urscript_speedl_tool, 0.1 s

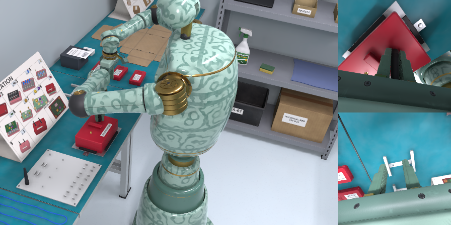R -181 1096 1647, 0 100 1, -30 0 -95, 30. L -197 1150 1408, 1 100 0, 94 -1 33, 14. Base. Camera 1226, 6 61 79, 100 -10 0

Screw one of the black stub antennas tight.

speedl(in_tool([0.000, 0.000, 0.000, 0.00, 0.00, 0.00]), a=5) # right
rq_move(185) # right
speedl(in_tool([0.000, 0.000, 0.000, 0.00, 0.00, 0.00]), a=5) # left
rq_move(238) # left
set_base([0.000, 0.000, 0.00])
